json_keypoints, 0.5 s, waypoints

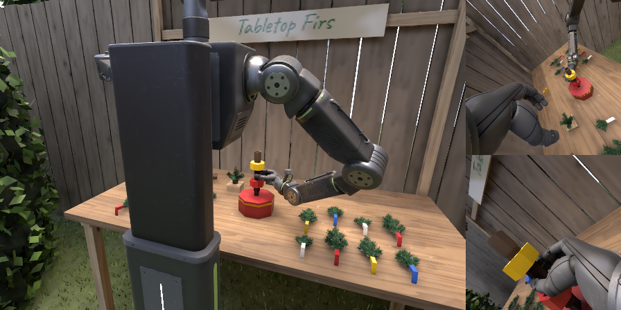R 395 -83 166, 2 100 2, 100 -2 2, 20, tips 14 21 104, 20 53 105, 5 53 105, -8 36 47, -18 35 43. L 479 199 444, 0 1 -100, -17 99 1, 45, tips 13 -11 105, 20 -68 106, 5 -68 105, -8 -34 56, -17 -33 50. Base. Camera -557 -318 541, 90 33 -29, 34 -94 0
{"right": {"points": [393.0, -203.4, 163.4, 375.0, -83.2, 165.8, 414.7, -83.8, 166.5], "thumb": [13.6, 21.1, 104.3], "index": [20.1, 53.5, 105.5], "middle": [5.4, 53.4, 105.1], "ring": [-8.1, 36.1, 46.6], "little": [-18.4, 35.0, 43.0]}, "left": {"points": [479.8, 198.0, 563.7, 473.9, 230.5, 443.9, 484.8, 166.8, 443.6], "thumb": [12.7, -10.9, 104.6], "index": [19.7, -68.1, 105.5], "middle": [5.3, -68.3, 105.2], "ring": [-8.3, -33.7, 55.8], "little": [-17.5, -33.0, 49.7]}, "base": [0.0, 0.0, 0.000]}

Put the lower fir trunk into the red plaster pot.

{"right": {"points": [393.2, -204.6, 145.0, 382.7, -84.4, 147.4, 407.4, -84.8, 147.9], "thumb": [15.0, 31.9, 101.6], "index": [19.4, 48.4, 104.3], "middle": [5.2, 50.0, 103.6], "ring": [-8.2, 36.3, 46.3], "little": [-18.1, 35.0, 43.0]}, "left": {"points": [479.6, 198.1, 563.9, 473.7, 230.8, 444.1, 484.6, 166.8, 443.7], "thumb": [12.8, -10.8, 104.6], "index": [19.7, -68.2, 105.5], "middle": [5.2, -67.5, 105.3], "ring": [-8.2, -33.8, 56.3], "little": [-17.2, -33.1, 49.7]}}
